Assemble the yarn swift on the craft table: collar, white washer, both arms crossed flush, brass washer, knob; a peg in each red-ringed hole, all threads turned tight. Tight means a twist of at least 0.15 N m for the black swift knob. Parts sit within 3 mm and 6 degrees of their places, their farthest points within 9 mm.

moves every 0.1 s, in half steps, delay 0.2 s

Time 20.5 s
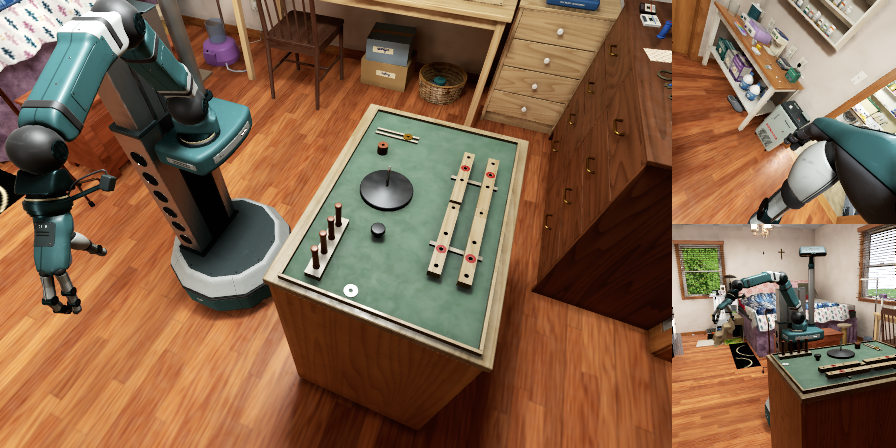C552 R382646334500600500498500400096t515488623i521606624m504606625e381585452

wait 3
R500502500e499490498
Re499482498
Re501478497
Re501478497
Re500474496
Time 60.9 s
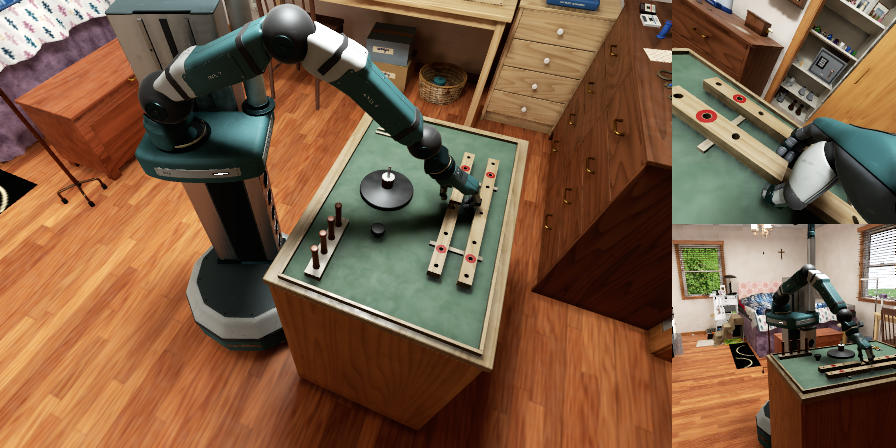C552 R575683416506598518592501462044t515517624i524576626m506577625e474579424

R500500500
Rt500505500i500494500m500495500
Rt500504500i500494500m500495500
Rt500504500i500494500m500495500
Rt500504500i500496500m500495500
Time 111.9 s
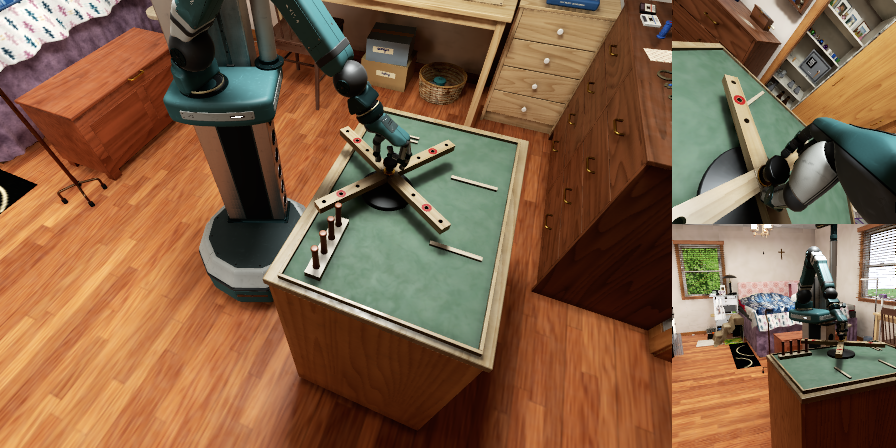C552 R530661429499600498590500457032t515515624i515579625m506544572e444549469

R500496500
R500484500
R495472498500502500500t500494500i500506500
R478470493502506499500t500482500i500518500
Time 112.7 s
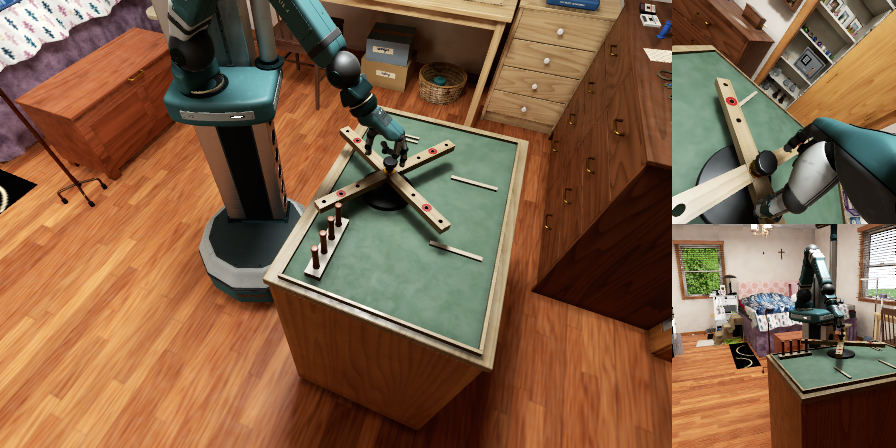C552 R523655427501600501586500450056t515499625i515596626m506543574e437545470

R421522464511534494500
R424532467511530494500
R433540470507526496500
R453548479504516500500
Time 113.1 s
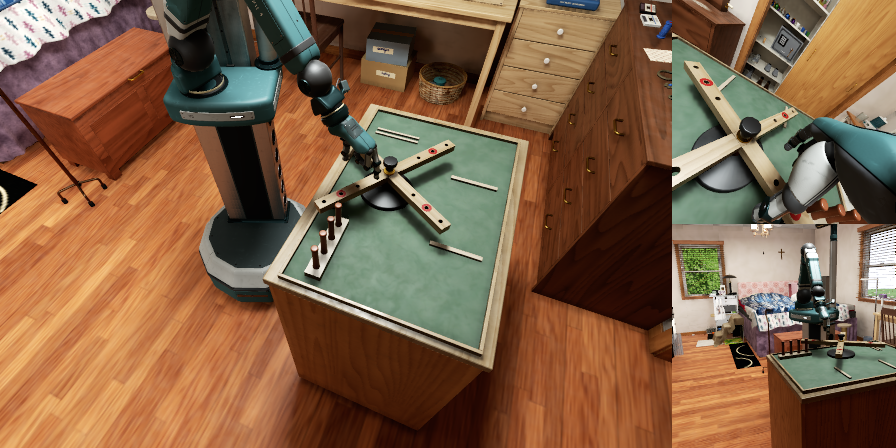C552 R509658421506600507574500433057t515497624i515596625m506543574e432543469

R474552489503508501500
R487542500502504499500
R491524509501504497500
R490510516503506496500
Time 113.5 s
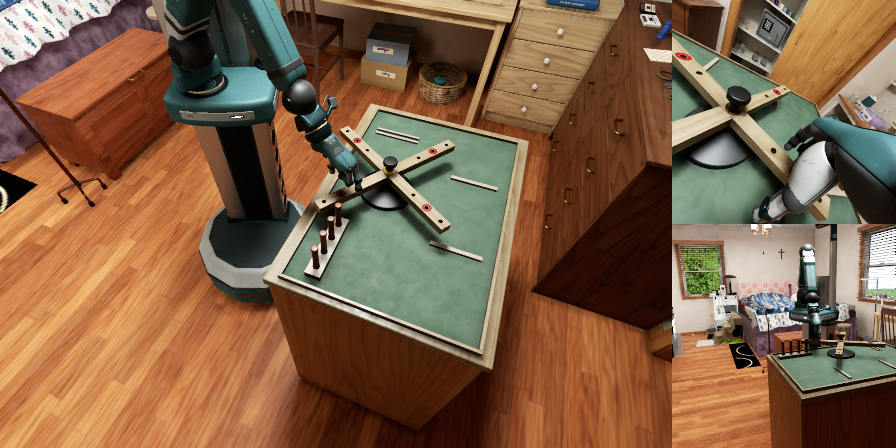C552 R501668418508599510567502426057t515497624i515596625m506543574e433544465

R490504521504508495500
R493500522505510493500
R493500522505510493500
R495500521505510493500
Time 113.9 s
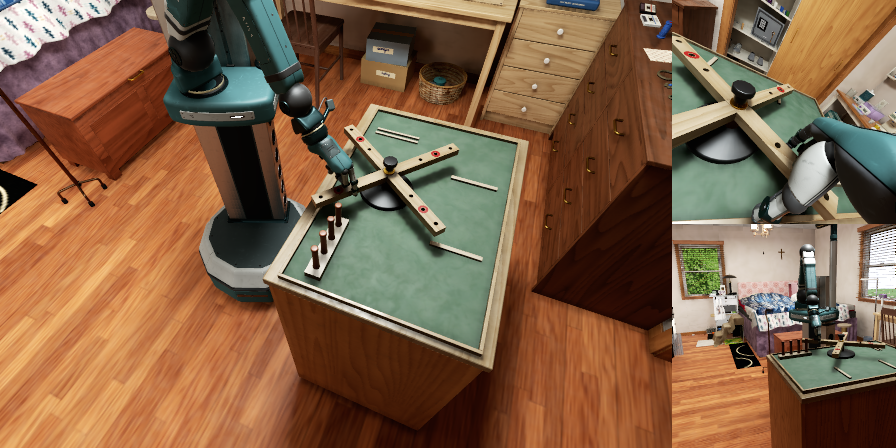C552 R499670422512599512564502423057t515497624i515596625m506543574e434545464

R495500521505508493500
R498500522505508493500
R498500522507510492500
R499500521507510492500
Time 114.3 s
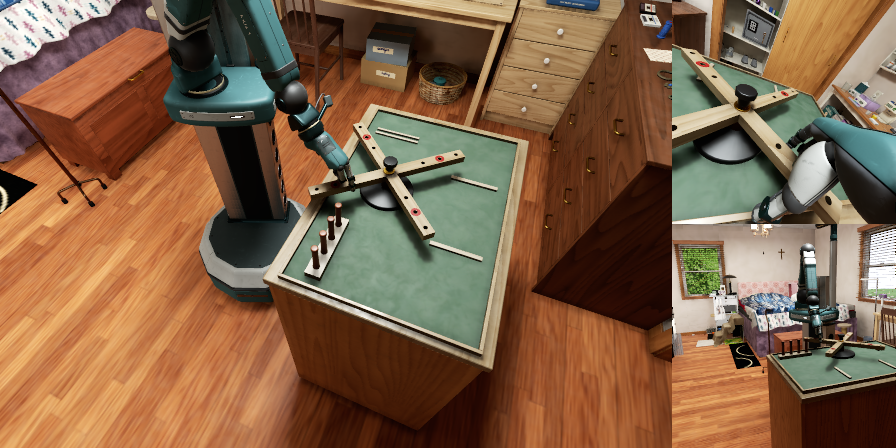C552 R498670426518597515558501419058t515497624i515597625m506543574e433544466

R498500519505508493500
R498500519504508491500
R499500521506508490500
R500502522506508490500
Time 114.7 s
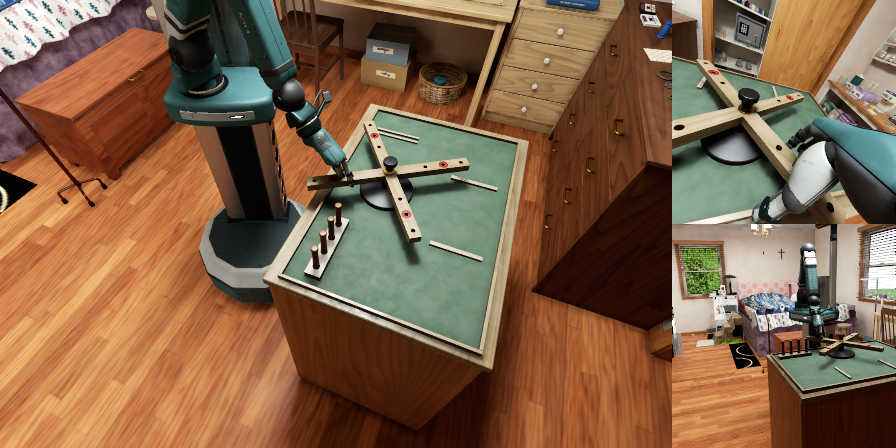C552 R498670431526595518553501415058t515497624i515597625m506543574e433543468

R503500523504506491500
R507500530503500494500
R509500536503496496500
R512500537502494499500
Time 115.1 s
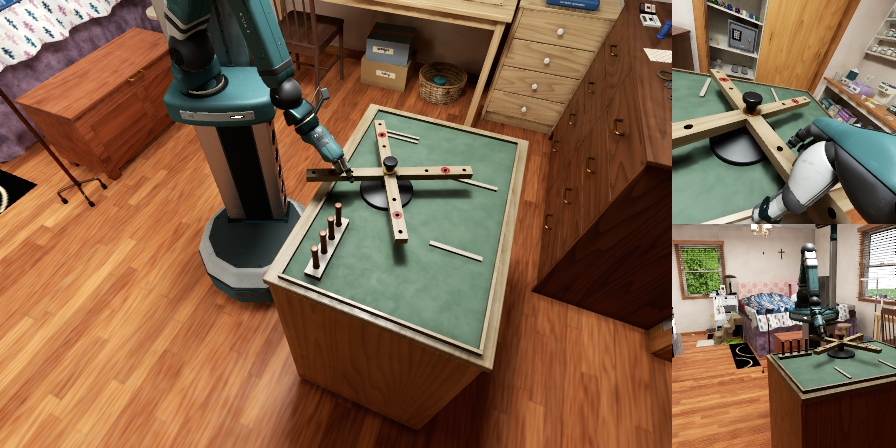C552 R499670435532593520549501413058t515497624i515597625m506543574e433543469

R512500532502492499500
R510500524
R509500518500496500500
hold
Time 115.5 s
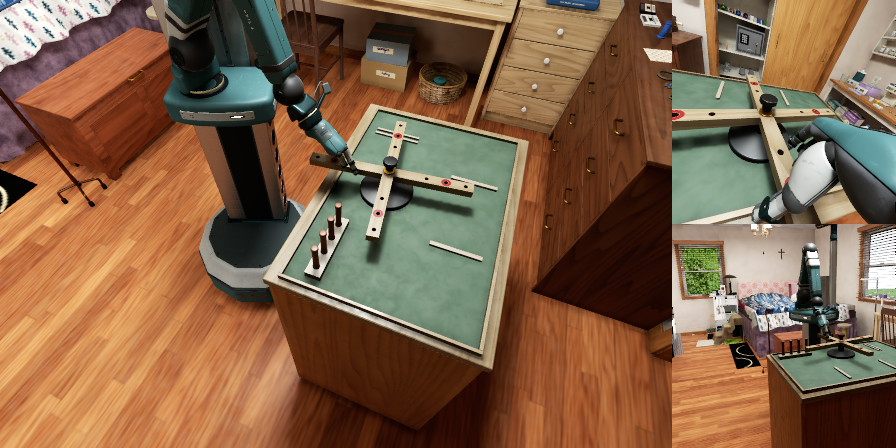C552 R501670442532592522553502415058t515497624i515596625m506543574e434543471

hold
hold
R499498503
R500498504
hold
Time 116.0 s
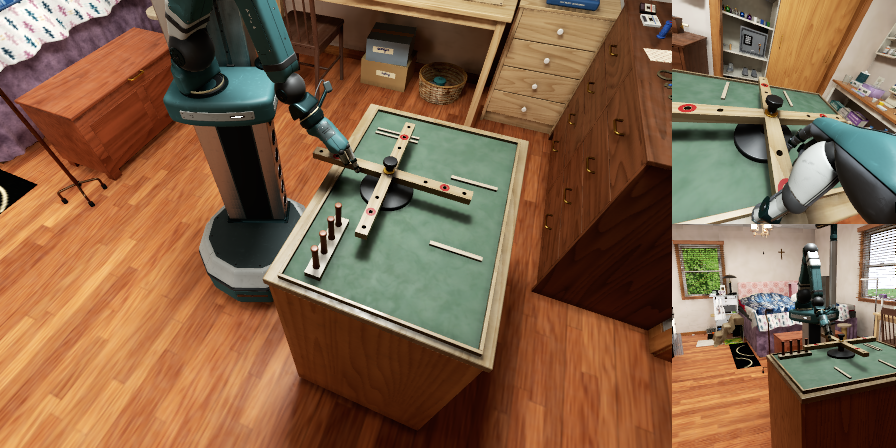C552 R502670443532592523554502416058t515497624i515596625m506543574e434543472

R501500502500500500500
R500500500
hold
hold
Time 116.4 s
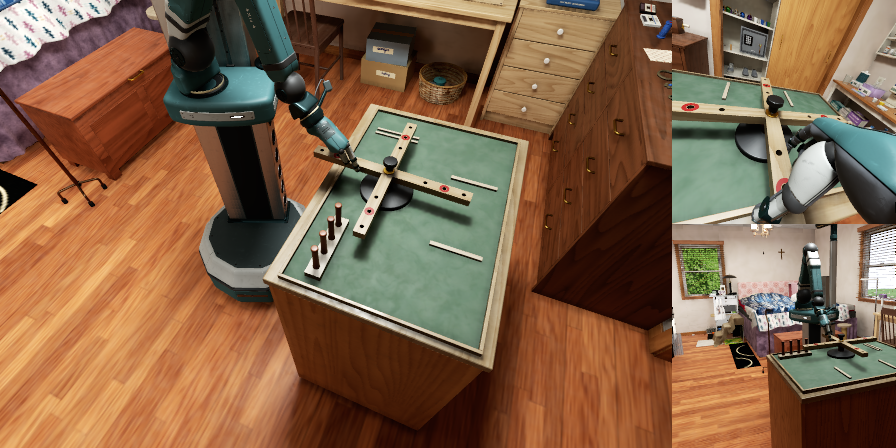C552 R502670444532592523554502416058t515497624i515596625m506543574e434543472

R497500495
R494500488500502500500
R492500484500504500500
R494500483500504500500
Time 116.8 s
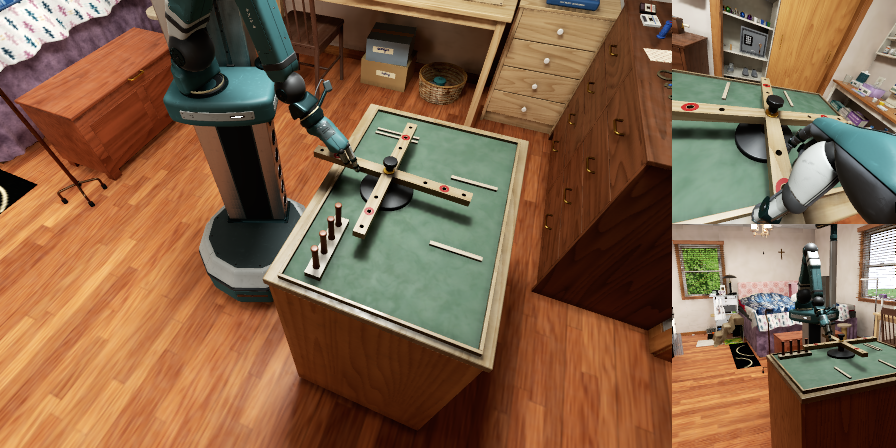C552 R502670443532592522554502416058t515497624i515596625m506543574e434543472

R495500487500504500500
R495500491
R497500495
R497498495
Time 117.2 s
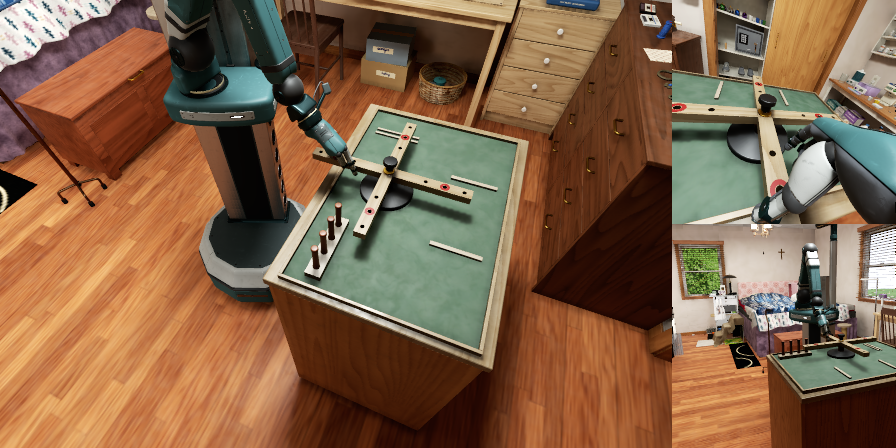C552 R501670440533592522552502414058t515497624i515596625m506543574e434543471

hold
R499500498
hold
hold
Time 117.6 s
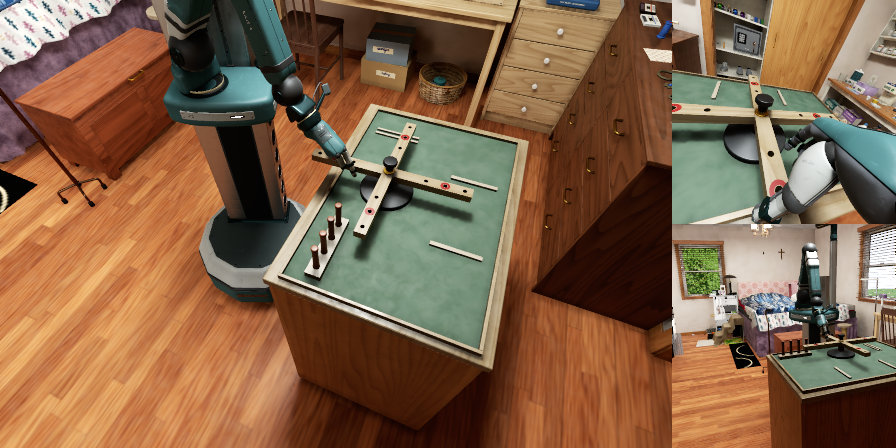C552 R500670439532592521551502414058t515497624i515596625m506543574e433543471

R499484503
R503466505500498500500
R514450502496494502500
R527444495491488505500
R537450490487478509500
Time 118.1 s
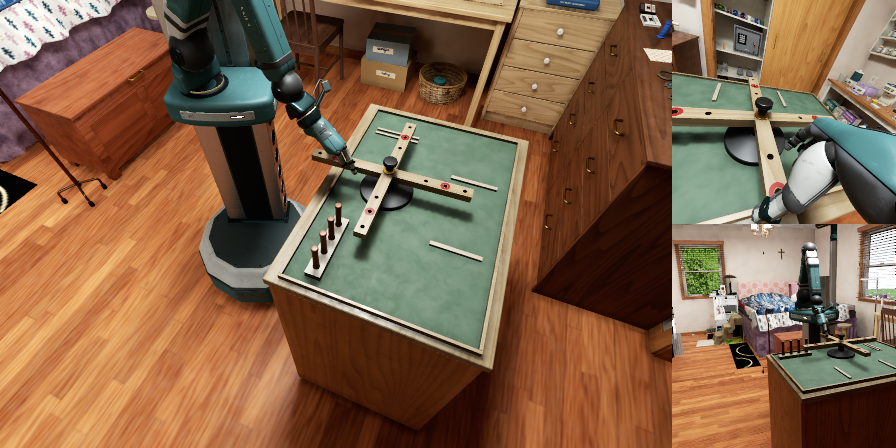C552 R500667440532592521552502414058t515497624i515596625m506543574e431541472

R544460489482472514500
R548470489481468515500
R548476489481468515500
R549480490481468515500
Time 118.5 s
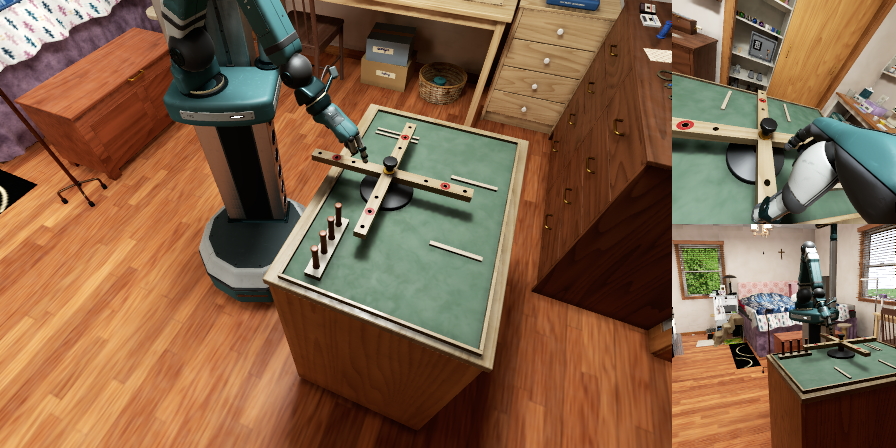C552 R507657438524596517563498423058t515497624i515596625m506543574e427539476

R551484489480468513500
R553492489481468512500
R552500487483472511500
R542518490487478509500
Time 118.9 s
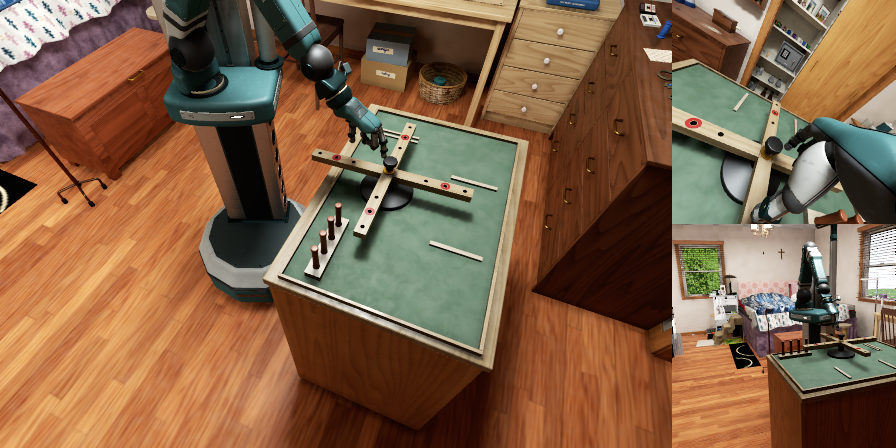C552 R517653435511599507580496440058t515497624i515596625m506543574e430541475

R530532493491486505500
R514536497
R503532501
R496520502
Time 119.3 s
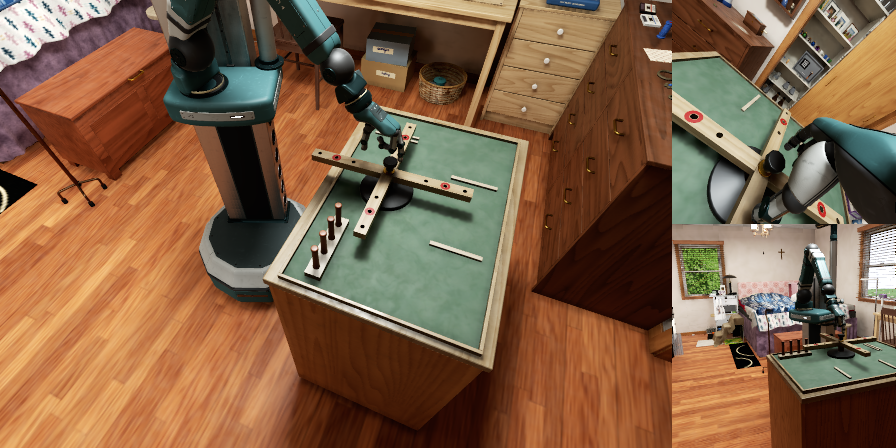C552 R525656432503600499589497454058t515497624i515596625m506543574e438545472

hold
hold
hold
R484498495500502500500
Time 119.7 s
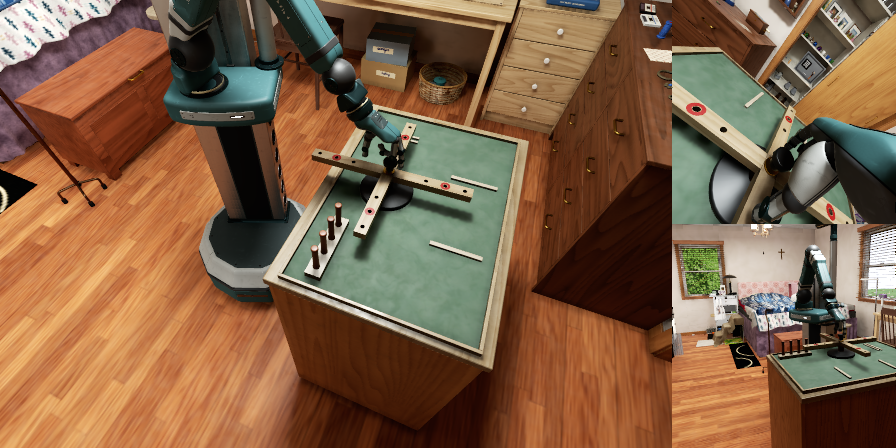C552 R526661432503600499589496455058t515497624i515596625m506543574e441547470

R468498490500504500500
R461500491500504500500
R463500499500504500500
R466500509
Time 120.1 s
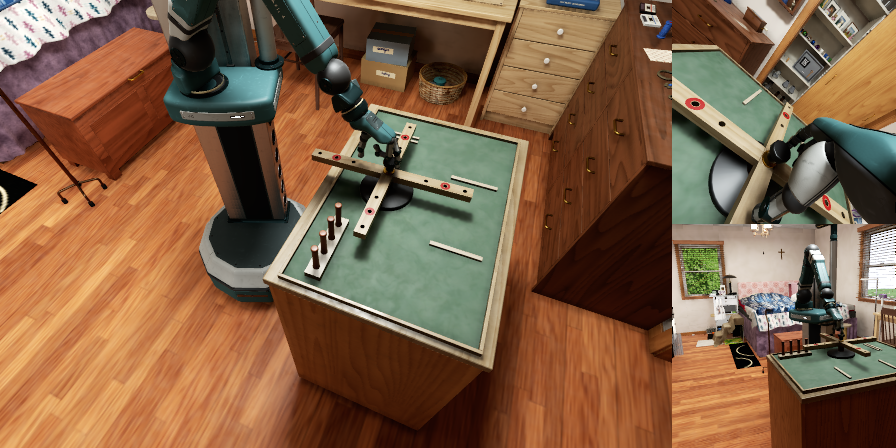C552 R522660431503600498588496453059t515497624i515600625m506543574e439546471

R469500518i502494502
R478500527500496500500i503493502
R488502533498494501500i503493502
R500502536501492502500i504496501
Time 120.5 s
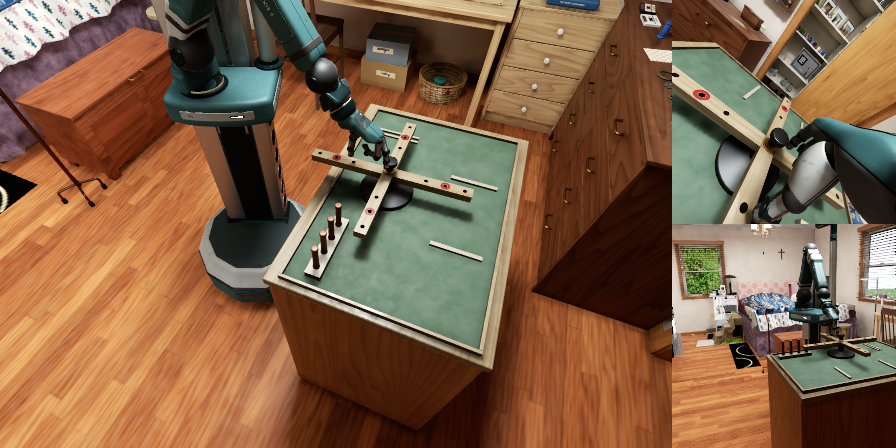C552 R515660432504600498587496451059t515497624i513599625m506543574e435543472

R514502536501492502500i505498501
R524502528501492502500i504502500
R530502518500492500500i502504500
R533500508i501506499
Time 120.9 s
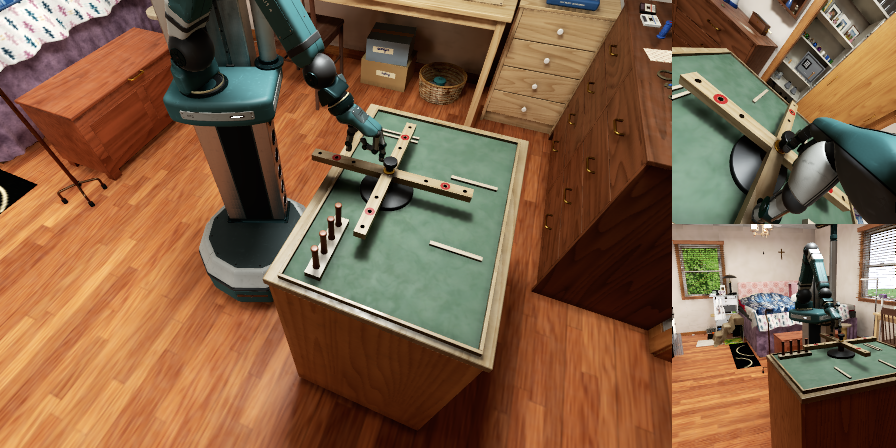C552 R515661438503600499589496455055t515497624i516591627m506543574e434542474

R537500497i500508498
R533500485i500509498
R524500476500502500500i499509498
R511498469500504500500
